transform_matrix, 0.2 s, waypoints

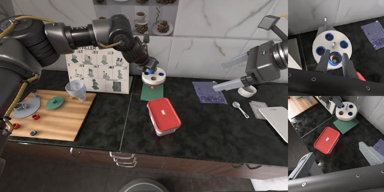R 427 -261 367, 41 49 -77, 83 -55 9, 110. L 649 -50 242, 54 -38 -75, -58 -81 0, 30. Base. Camera 128 -2 610, 66 -1 -75, -1 -100 0
right matrix: 0.375 0.831 0.410 0.427 0.676 -0.548 0.492 -0.261 0.634 0.093 -0.768 0.367; gripper: 0.110
left matrix: 0.612 -0.580 0.538 0.649 -0.437 -0.814 -0.382 -0.050 0.660 -0.001 -0.752 0.242; gripper: 0.030
base: 0.000 0.000 0.000

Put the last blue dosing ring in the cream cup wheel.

right matrix: 0.375 0.831 0.410 0.427 0.676 -0.548 0.492 -0.261 0.634 0.093 -0.768 0.368
left matrix: 0.597 -0.603 0.529 0.647 -0.455 -0.798 -0.396 -0.065 0.661 -0.004 -0.750 0.213; gripper: 0.000
